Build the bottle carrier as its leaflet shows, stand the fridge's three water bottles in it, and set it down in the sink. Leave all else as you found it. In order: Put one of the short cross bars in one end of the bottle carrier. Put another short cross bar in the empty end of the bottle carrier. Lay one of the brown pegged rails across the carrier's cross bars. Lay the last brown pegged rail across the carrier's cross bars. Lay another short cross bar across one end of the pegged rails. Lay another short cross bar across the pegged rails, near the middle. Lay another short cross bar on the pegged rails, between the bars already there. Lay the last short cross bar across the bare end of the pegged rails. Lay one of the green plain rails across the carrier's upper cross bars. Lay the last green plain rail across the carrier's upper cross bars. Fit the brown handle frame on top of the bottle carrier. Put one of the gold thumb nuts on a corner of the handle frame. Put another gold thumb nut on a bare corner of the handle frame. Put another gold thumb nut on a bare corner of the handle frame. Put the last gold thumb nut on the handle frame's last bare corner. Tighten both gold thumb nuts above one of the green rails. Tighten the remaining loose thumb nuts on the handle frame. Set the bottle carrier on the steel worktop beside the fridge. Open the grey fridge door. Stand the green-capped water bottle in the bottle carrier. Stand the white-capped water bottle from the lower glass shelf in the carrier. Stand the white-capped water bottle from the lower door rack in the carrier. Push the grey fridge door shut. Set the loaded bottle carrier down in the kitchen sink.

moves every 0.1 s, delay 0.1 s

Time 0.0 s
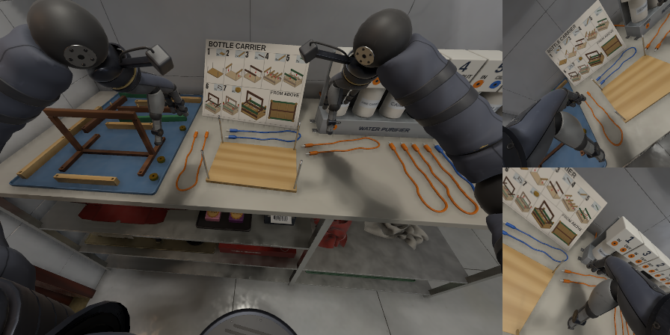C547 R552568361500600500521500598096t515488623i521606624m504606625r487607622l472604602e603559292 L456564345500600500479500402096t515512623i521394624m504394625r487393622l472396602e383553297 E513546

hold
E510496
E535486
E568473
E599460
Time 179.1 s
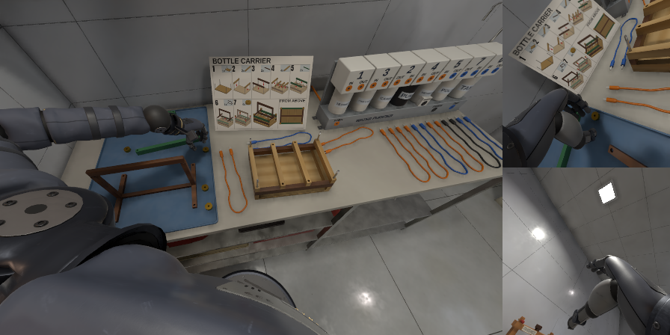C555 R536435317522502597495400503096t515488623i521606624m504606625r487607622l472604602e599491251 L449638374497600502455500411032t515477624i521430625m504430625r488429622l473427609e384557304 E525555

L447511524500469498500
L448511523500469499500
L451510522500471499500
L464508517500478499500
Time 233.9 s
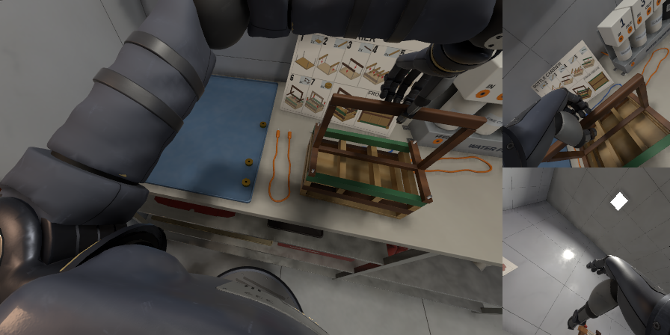C555 R536435317523502597495400503096t515488623i521606624m504606625r487607622l472604602e599491251 L579564330501600500461501408034t515478625i521428626m504430625r487431622l472431610e490521327 E525555

Lt500501500i500499500l500494500
hold
hold
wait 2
L500497500
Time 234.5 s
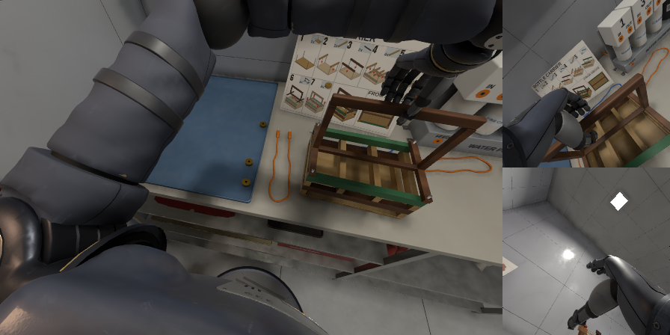C555 R536435317523502597495400503096t515488623i521606624m504606625r487607622l472604602e599491251 L579564330501600500461501408040t515481624i521425626m504426625r488425622l472423610e490521327 E525555

L500493500
L500485500
L500477500
L499476500
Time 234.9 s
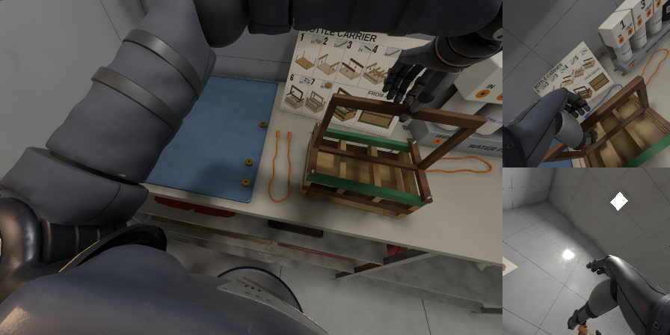C555 R536435317523502597495400503096t515488623i521606624m504606625r487607622l472604602e599491251 L579561330501600500461501408040t515481624i521425626m504426625r488425622l472423610e490520327 E525555

L499482499
L500489500
Le500494497
hold
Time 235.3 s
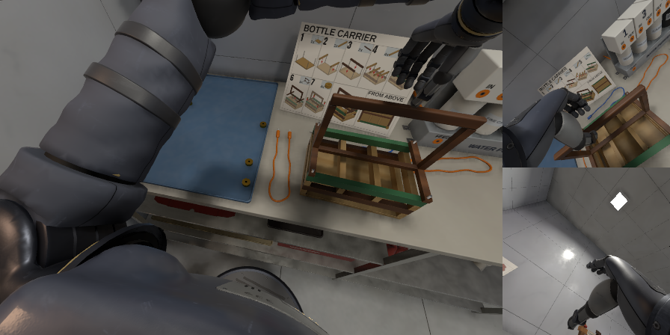C555 R536435317523502597495400503096t515488623i521606624m504606625r487607622l472604602e599491251 L579553330501600500461501408040t515481624i521425626m504426625r488425622l472423610e490517325 E525555

hold
hold
Lt500503501i500496501m500498501r500501500
Lt500512502i501486502m500490502r500514494l501504499
Lt500523500i502476500m501479501r501528478l505526489
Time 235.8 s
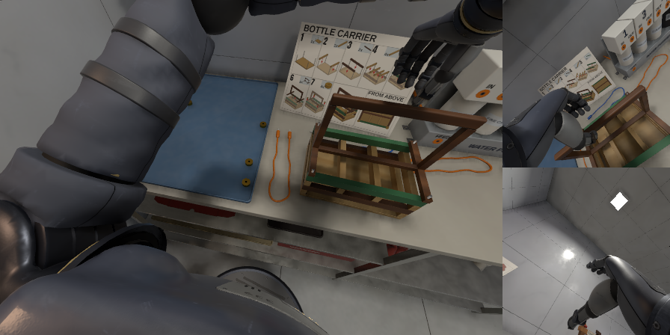C555 R536435317523502597495400503096t515488623i521606624m504606625r487607622l472604602e599491251 L579553330501600500461501408042t515482625i521424626m504425625r488425622l472423610e490516325 E525555

Lt500525498i502476498m502474500r502532455l507537471
Lt501519497i501484497m502479499r502518458l504528457
Lr501506474l501511465
Lt500503499m501496499l500501484
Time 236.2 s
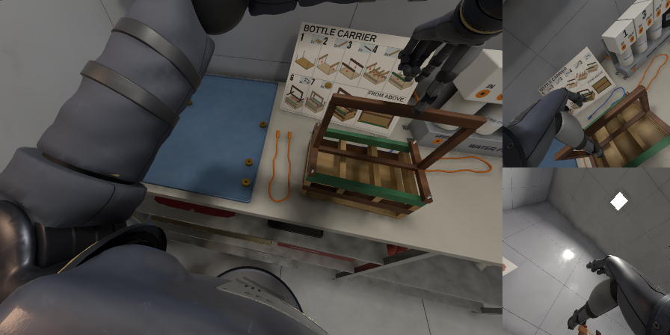C555 R536435317523502597495400503096t515488623i521606624m504606625r487607622l472604602e599491251 L579553330501600500461501408096t515509624i524396625m506398626r490460578l479461579e490516325 E525555

Lr500500498
Lr500499496l500499497
hold
Lr500500498
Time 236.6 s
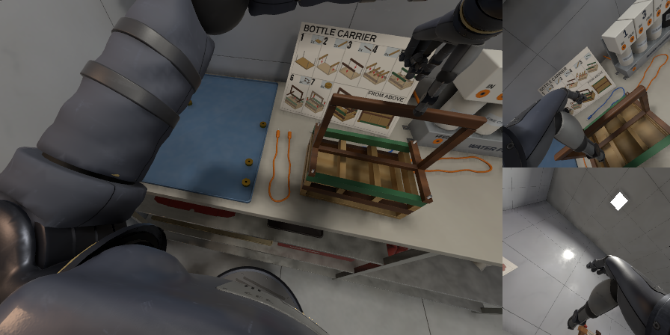C555 R536435317523502597495400503096t515488623i521606624m504606625r487607622l472604602e599491251 L579553330501600500461501408096t515512623i524394624m507394626r490460569l478462562e490516325 E525555

Lr500500499l501500499
hold
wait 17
L492501501t500491501i500508501m500505500
L482504503500499500500t500484501i500515501m500512500
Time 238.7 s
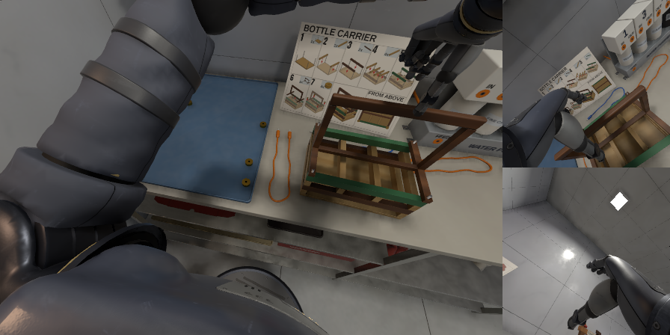C555 R536435317523502597495400503096t515488623i521606624m504606625r487607622l472604602e599491251 L579553330501600500461501408096t515511623i524395624m507394626r490460566l479461560e490516325 E525555

L467508506500498500500t500485501i500514501m500511500
L454512509500497500500t500488500i500511500m500511500
L447516510500497500500t500486500i500511500m500512500
L445520510499497501500t500486500i500510500m500512500e451508517
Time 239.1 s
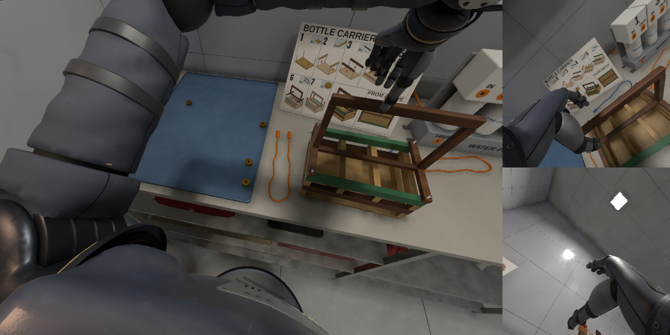C555 R536435317522502597495400503096t515488623i521606624m504606625r487607622l472604602e599491251 L563557333501600501464501407067t515493624i523413626m507409626r490460566l479461560e479517331 E525555

L447524510499497501500t500494500i500511500m500512500e451509513
L449528509499497501500t500497500i500505500m500511500
L451533509500497501500t500498500i500505500m500505500
L453536509500497501500m500503500
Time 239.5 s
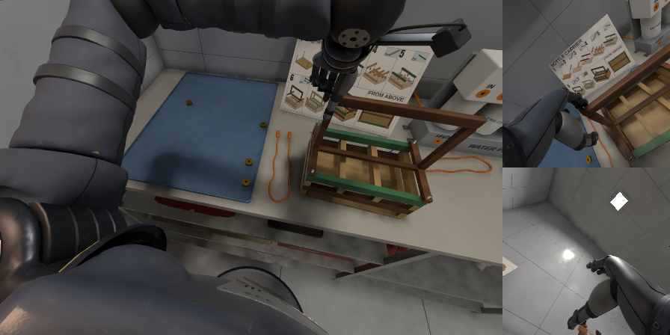C555 R536435317522502597495400503096t515488623i521606624m504606625r487607622l472604602e599491251 L541568337501600500468500405044t515483624i523424626m507424626r490460566l479461560e458522337 E525555

L457540508500497501500t500499500m500502500
L460543507499497500500t500494499i500504499m500505499r500500498l500500498e461523501
L463545506499498500500t500499500i500500499m500501500r500500499l500500499e464522498
L464547506500498501500i500499500m500499500r500500501l500500501
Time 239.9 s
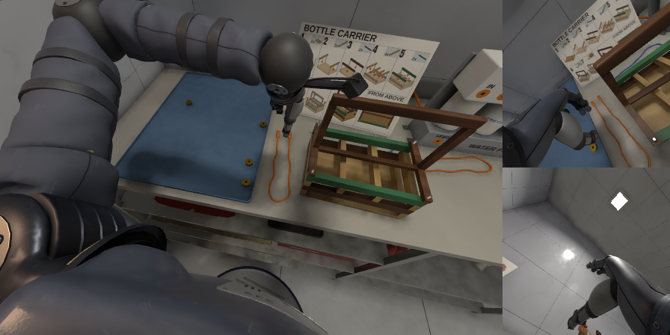C555 R536435317522502597495400503096t515488623i521606624m504606625r487607622l472604602e599491251 L523585340501600499473500404036t515479624i523428625m506428625r490460565l479461559e440532339 E525555

L465548507500498501500r500500501l500500501
L466548507500498500500
L467546506500498500500
L469542505500498500500e473521489
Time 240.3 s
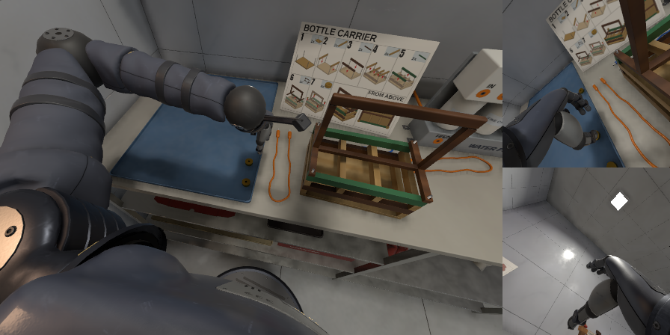C555 R536434317522502597495400503096t515488623i521606624m504606625r487607622l472604602e599491251 L508606343501600499475500403039t515480624i523426625m507426625r490460566l479461560e425543337 E525555

Re499501500 L477531503500498501500e480513491
L485520502e488507495
L494509501
L498503501
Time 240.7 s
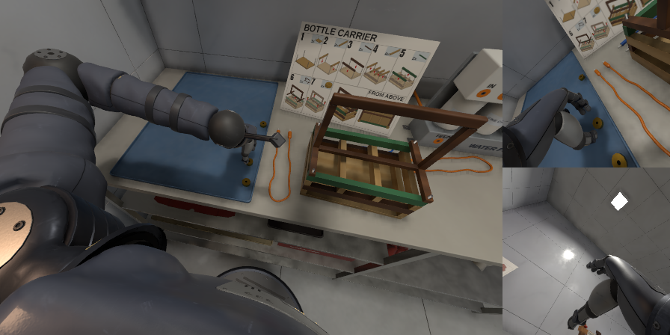C555 R536434317523502597495400503096t515488623i521606624m504606625r487607622l472604602e599491251 L499617344500600499477499403039t515480624i523426625m507426625r490460566l479461560e416550333 E525555

hold
hold
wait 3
L501505500
L502511500501500499500
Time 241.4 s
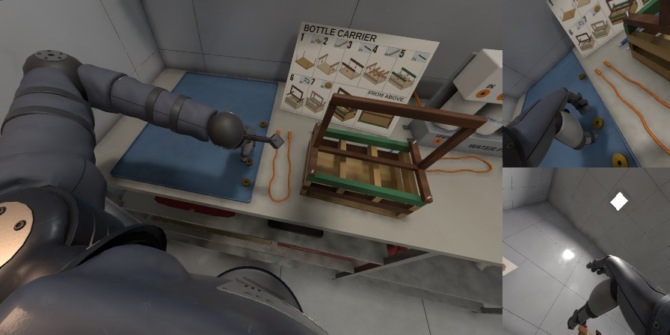C555 R536435317523502597495400503096t515488623i521606624m504606625r487607622l472604602e599491251 L499618344500600500477499403039t515480624i523426625m507426625r490460566l479461560e415550333 E525555

L503515500
L502516500
L501515499
L500512499
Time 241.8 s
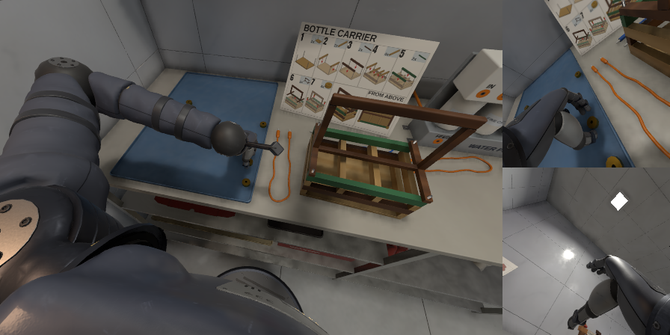C555 R536435317523502597495400503096t515488623i521606624m504606625r487607622l472604602e599491251 L500624344501600500477500403039t515480624i523426625m507426625r490460566l479461560e417553333 E525555

L500506500
L500502500
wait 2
Lt500495500i500504500m500504500
Lt500494500i500505500m500505500
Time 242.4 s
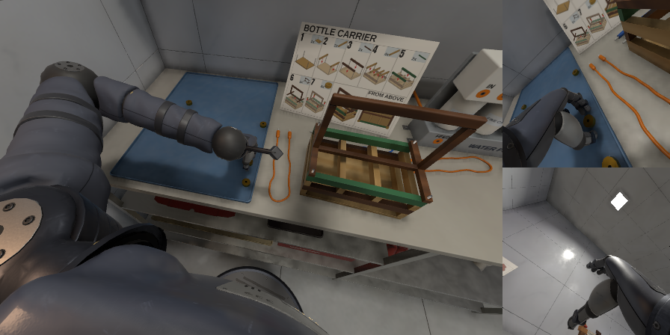C555 R536435317523502597495400503096t515488623i521606624m504606625r487607622l472604602e599491251 L500627344501600500477500403039t515480624i523426625m507426625r490460566l479461560e417555334 E525555

Li500505500m500505500
Lt500495500i500505500m500505500
Lt500496500i500505500m500505500
Lt500496500i500505500m500505500
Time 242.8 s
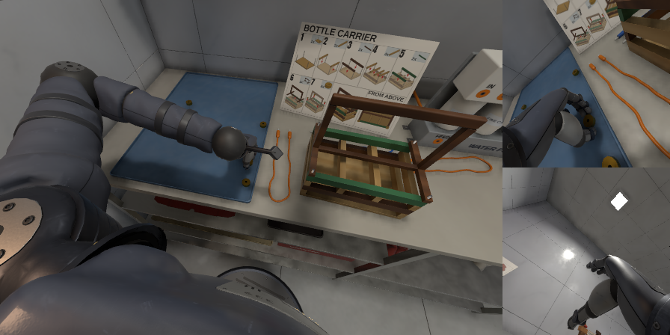C555 R536435317523502597495400503096t515488623i521606624m504606625r487607622l472604602e599491251 L500627344501600500477500403027t515474624i523432625m506432625r490460566l479461560e417555334 E525555

Lt500495500i500505500m500505500
Lt500500499i500506500m500503500
Lt500497499i500501499
Lt501492498i500502499m500503498r500499498l500500498
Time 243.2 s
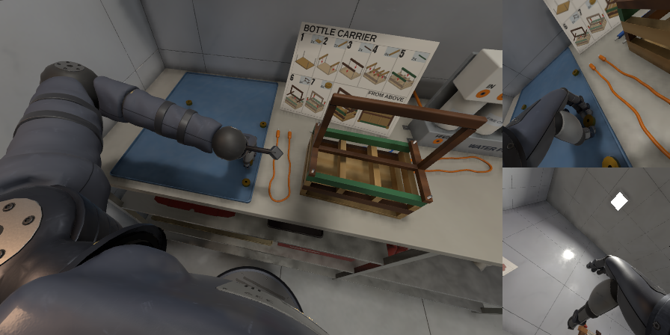C555 R536435317523502597495400503096t515488623i521606624m504606625r487607622l472604602e599491251 L500627344501600500477500403020t515472625i524437626m507437626r490460566l479461560e417555334 E525555

Li500501499r500500497l501500497
Lt500493499m500502499r500500497
Lt500494499r500500497l501500497
Li499503499r500500497
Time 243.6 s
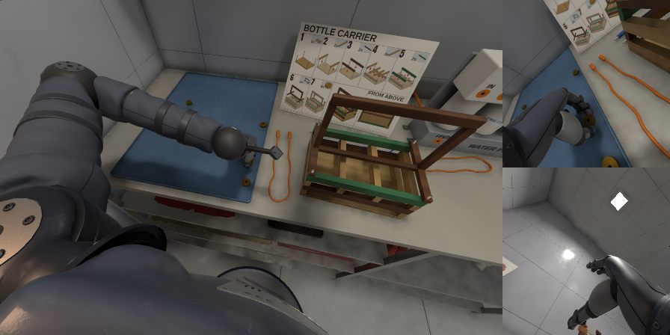C555 R536435317523502597495400503096t515488623i521606624m504606625r487607622l472604602e599491251 L500627344501600500477500403019t515471624i524437625m507437625r490460563l479461557e417555334 E525555

Lm499504499r500499498l500499498
L500499500r500499498
L501492500l500499499
L502483498r500499498
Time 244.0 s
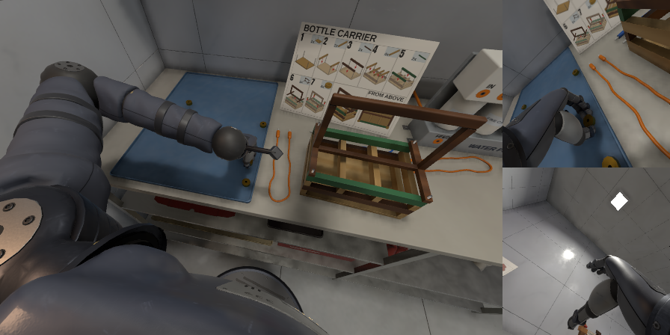C555 R536435317523502597495400503096t515488623i521606624m504606625r487607622l472604602e599491251 L500627344501600500477500403019t515471625i524437625m506437626r490459560l479460554e417555334 E525555

L509471493e508484505
L517461486t501493498l500500499
L525457480
L530458476
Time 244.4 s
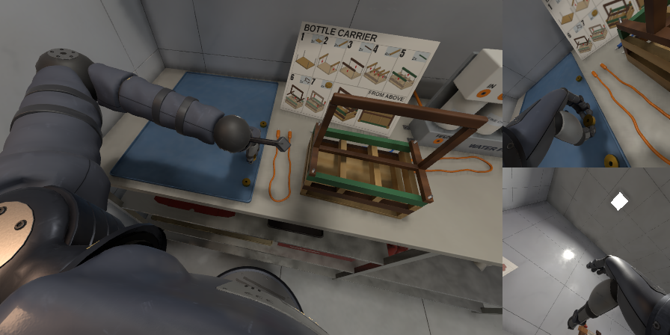C555 R536434317523502597495400503096t515488623i521606624m504606625r487607622l472604602e599491251 L504615341501600500477501403019t515471625i524437625m506437626r490458559l479459554e421549335 E525555

L531461476t500493498i499504499r499499499
L528464478l500499499e541477507
L521473483
L514483489
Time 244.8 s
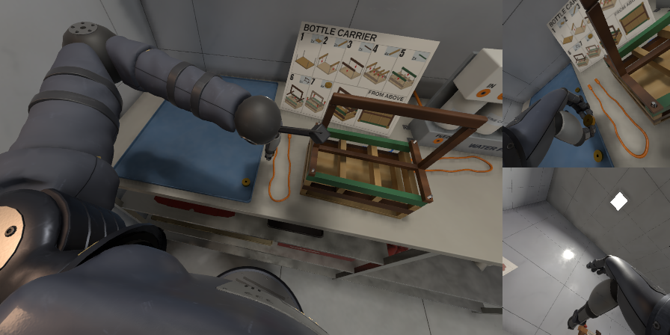C555 R536434317523502597495400503096t515488623i521606624m504606625r487607622l472604602e599491251 L516598332501600501477501403019t515471624i523437625m506437626r490458558l478459553e436541340 E525555

L506492495
hold
hold
hold
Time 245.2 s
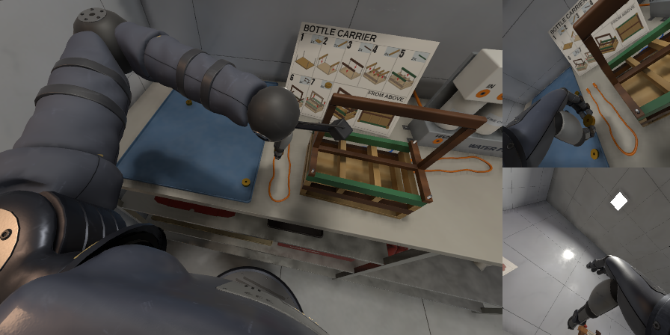C555 R536435317523502597495400503096t515488623i521606624m504606625r487607622l472604602e599491251 L520594329500600500477500403019t515471624i523437625m506437626r490458558l478459552e442538340 E525555

hold
R500496499e500496500 L500496500e501495500
R500489500e500489500 L500490500e501489500
R500482500e500482500 L500482500e501482500
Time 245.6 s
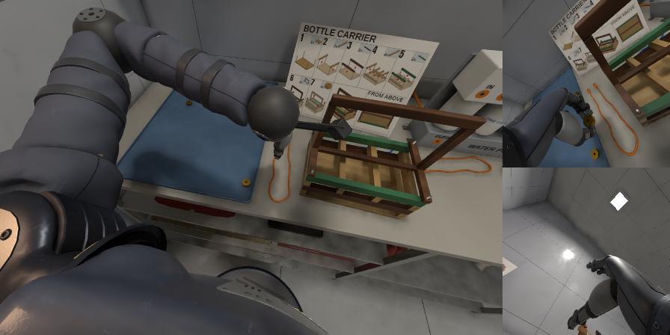C555 R536434317523502597495400503096t515488623i521606624m504606625r487607622l472604602e599492251 L519594329500600500477500403019t515471624i523437625m506437626r490458558l478459552e441538340 E525555

R500477499e499478500 L500476499e500478500
R500473499e498477500 L500473499e500475500
R500474499e498477500 L500474500e500476500
R500477500e500478500 L500478500e500478500
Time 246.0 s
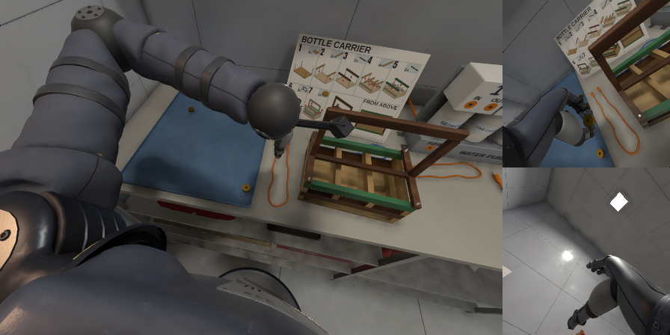C555 R536433317523502597495400503096t515488623i521606624m504606625r487607622l472604602e598492251 L520592329501600500477500403019t515471624i523437625m506437626r490458558l478459552e441538340 E525555

R500478500e500478500 L500478500e500479500
R500480500e500479500 L500479500t500493498i500503499m501504498e501479500
R500480499e500479500 L500479500e500479500
R500479499e500479500 L500479500e500479500
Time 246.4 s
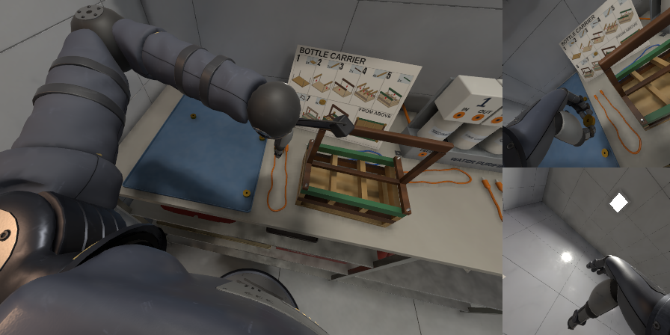C555 R536433317522502597495400503096t515488623i521606624m504606625r487607622l472604602e598492251 L520592329500600500477500403019t515471624i524437625m506437625r490458558l478459552e441538340 E525555

R500478500e500479500 L500479500e500479500
R500481500e501480500 L500482500e501480500
R500487500e502482500 L500487500e501483501
R500494500e502490500 L500493499
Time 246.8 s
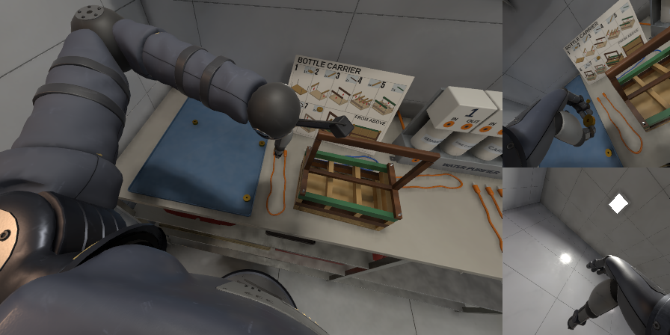C555 R536433317522502597495400503096t515488623i521606624m504606625r487607622l472604602e598492251 L520593329501600500477501403019t515471624i524438625m507437625r490458558l478459552e441538340 E525555

L500498499
hold
hold
hold
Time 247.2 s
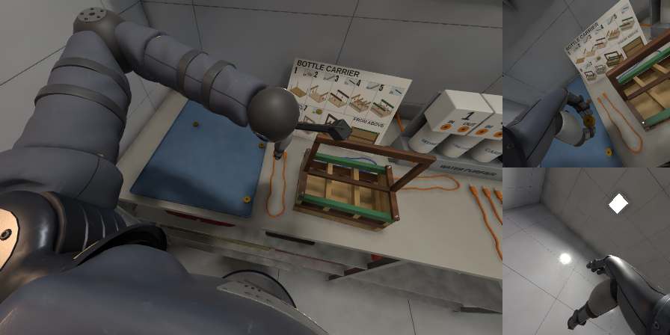C555 R536435317523502597495400503096t515488623i521606624m504606625r487607622l472604602e599491251 L520594329500600500477500403019t515471624i524438625m507437625r490458558l478459552e442538340 E525555

hold
B500500493
B500500479
B500500462
R503499498 B500500448
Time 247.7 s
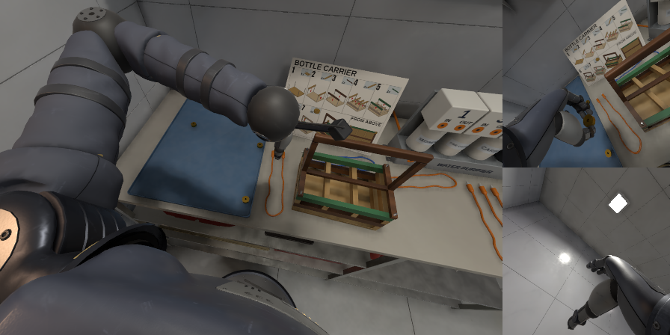C555 R536435317523502597495400503096t515488623i521606624m504606625r487607622l472604602e599491251 L520594329501600500477500403019t515471624i524438625m507437625r490458558l478459552e442538340 E525555

R504499498 L503500499 B500500437
R503500498 B500500430
L501499499 B500500428
R500500499 B500500430
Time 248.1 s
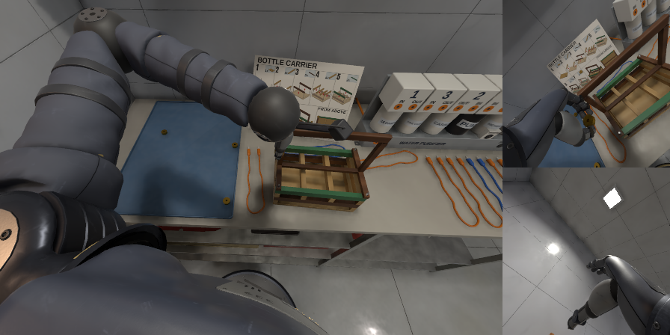C555 R536435317523502597495400503096t515488623i521606624m504606625r487607622l472604602e599491251 L520594329501600500477500403019t515471624i524438625m507437625r490458558l478459552e442538340 E525555

B500500436
B500500445
B500500458
R498499500 B500500474
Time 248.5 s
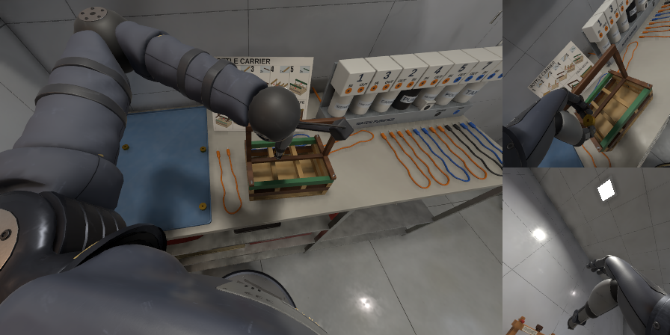C555 R537435317522502597495400503096t515488623i521606624m504606625r487607622l472604602e599491251 L520594329500600500477500403019t515471624i524438625m507437625r490458558l478459552e442538340 E525555

R497499501 L498500500
L497500501
hold
hold
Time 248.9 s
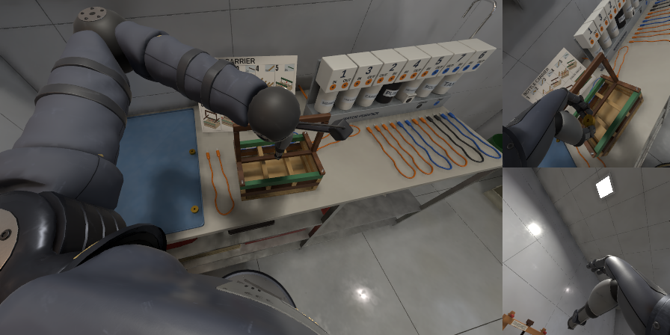C555 R536434317522502597495400503096t515488623i521606624m504606625r487607622l472604602e599491251 L520594329500600500477500403019t515471624i524438625m507437625r490458558l478459552e442538340 E525555

hold
hold
hold
R499500500
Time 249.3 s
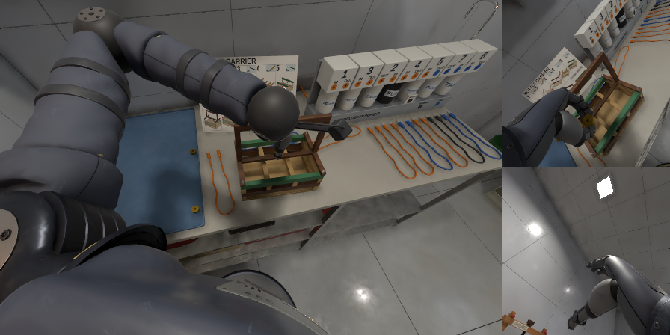C555 R536434317523502597495400503096t515488623i521606624m504606625r487607622l472604602e599491251 L520594329500600500477500403019t515471624i524438625m507437625r490458558l478459552e441538340 E525555

hold
hold
L501498500
L502492500t501493499
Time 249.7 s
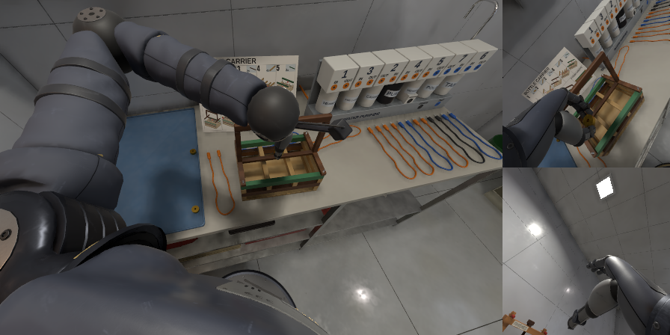C555 R536434317523502597495400503096t515488623i521606624m504606625r487607622l472604602e599491251 L520594329501600500477500403019t515471624i524438625m507437625r490458558l478459552e442538340 E525555

L505487501500501500500
L520497504500504500500
L536512507500507500500
L546525509500509500500
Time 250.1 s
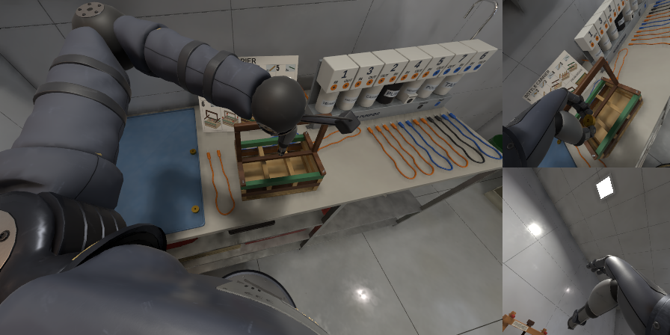C555 R536434317523502597495400503096t515488623i521606624m504606625r487607622l472604602e599491251 L523591330501600500475501403019t515471624i524438625m507437625r490458558l478459552e444537340 E525555

L549532510500509500500e538517502
L549535510500509500500e539519500
L548535509500509500500e538518498
L545535509501509499500
